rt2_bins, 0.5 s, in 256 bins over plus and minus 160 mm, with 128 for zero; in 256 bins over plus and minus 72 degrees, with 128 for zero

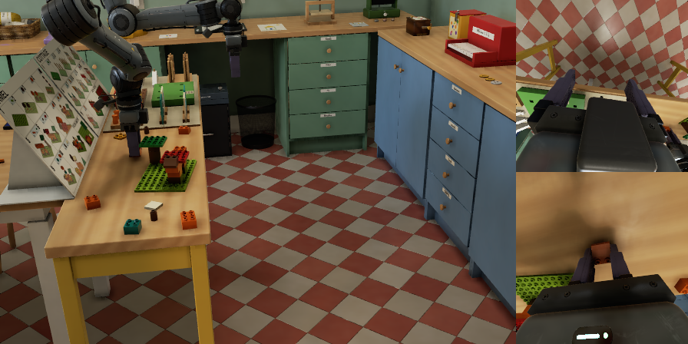R 184 -237 784, 0 0 -100, 4 100 0, 31. L 495 171 894, 0 0 -100, 0 -100 0, 94. Base. Camera 416 -1845 1389, 6 91 -40, 100 -9 -4

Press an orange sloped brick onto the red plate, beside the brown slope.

0 139 110 203 129 128 145 195 128 128 128 128 128 128 0 128 128 128
